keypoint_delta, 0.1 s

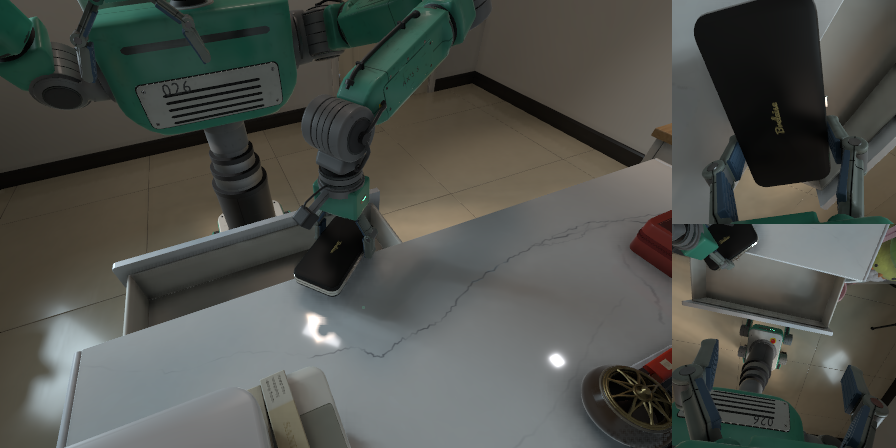R -244 146 455, 0 100 0, -93 0 -36, 116. L -8 434 414, 0 100 0, -89 0 46, 81. Base. Camera 1220, -4 68 73, 100 5 0

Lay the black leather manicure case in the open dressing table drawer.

R500500500500500500500501500 L471502528533499513464500491 B500500500
